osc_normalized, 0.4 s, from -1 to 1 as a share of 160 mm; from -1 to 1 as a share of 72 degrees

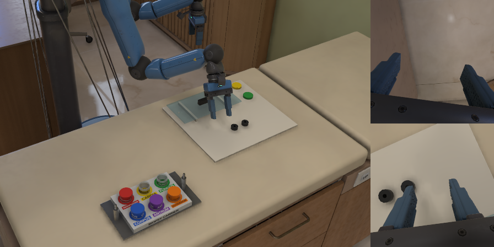R 410 -577 857, 2 -51 -86, -100 -5 1, 52. L 529 67 816, 0 0 -100, 0 100 0, 94. Base. Camera -171 -1821 1925, 26 73 -63, 95 -30 4

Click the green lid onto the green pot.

[0.523, 0.444, -0.032, -0.002, -0.004, 0.059, -0.11, 0.000, 0.000, 0.000, 0.000, 0.000, 0.000, -1.00, 0.000, 0.000, 0.000]
